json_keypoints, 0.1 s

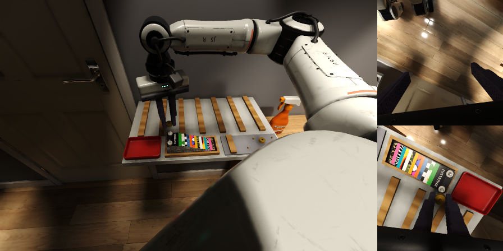R 445 -232 104, -1 -1 -100, 33 95 -1, 21. L 406 246 254, 0 0 -100, 0 100 0, 128. Base. Head -40 46. Camera 132 -52 457, 53 -45 -72, -65 -76 0
{"right": {"points": [446.0, -231.0, 224.3, 438.2, -250.8, 104.5, 451.4, -212.5, 104.1]}, "left": {"points": [405.6, 245.7, 373.9, 405.6, 319.7, 254.0, 405.7, 171.7, 253.9]}, "base": [0.0, 0.0, 0.000], "head": [-0.706, 0.801]}

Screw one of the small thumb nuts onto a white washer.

{"right": {"points": [448.5, -229.2, 224.3, 442.9, -245.2, 104.4, 453.5, -214.0, 104.2]}, "left": {"points": [405.3, 245.4, 374.4, 405.2, 319.4, 254.4, 405.3, 171.4, 254.4]}}
